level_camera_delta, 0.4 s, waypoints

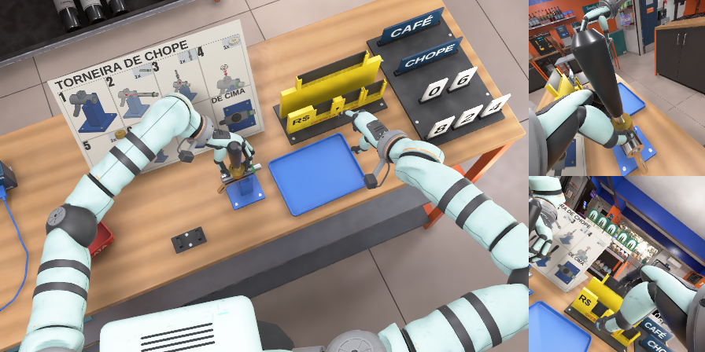R 176 1118 518, -34 91 25, -36 -37 86, 40, tips 12 3 104, 13 76 105, 5 36 62. L -59 1205 470, 15 88 -45, -94 -1 -34, 28, tips 16 -20 104, 18 -60 105, 3 -60 105. Base. Camera 2197, 0 94 35, 100 0 0

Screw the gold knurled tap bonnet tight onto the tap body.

R500501501500500500500t500500500i500500500m500500500 L501499501499530499503t499502500i500498500m500497500 B500500500
